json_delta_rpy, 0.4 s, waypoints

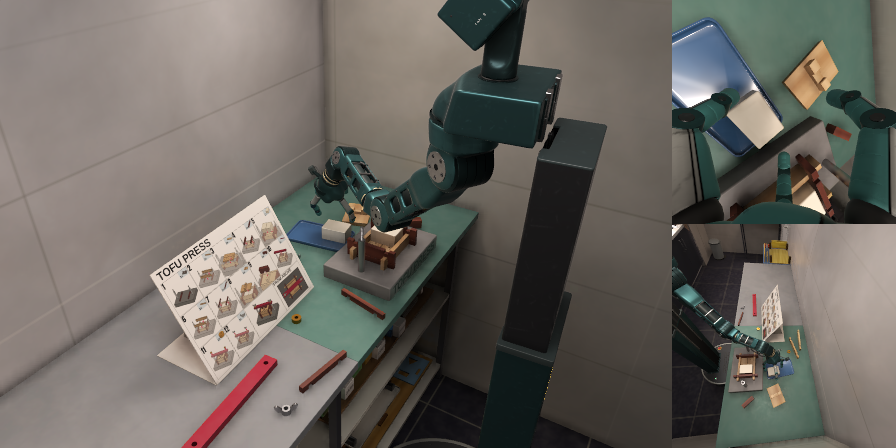R 550 -386 108, 4 -50 -86, -83 -50 25, 112, tips 0 -65 153, 54 31 153, -56 32 152. Base. Camera -171 987 1001, 40 -75 -53, -89 -47 -1

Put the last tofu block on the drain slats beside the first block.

{"arm": {"position": {"x": -0.7, "y": 0.0, "z": -6.3}, "rotation": {"roll": -0.1, "pitch": -0.4, "yaw": 0.2}, "thumb": {"thumb_x": 0.0, "thumb_y": -0.2, "thumb_z": 0.0}, "index": {"index_x": 0.2, "index_y": -0.1, "index_z": 0.4}, "middle": {"middle_x": 0.5, "middle_y": -0.6, "middle_z": 0.0}}}
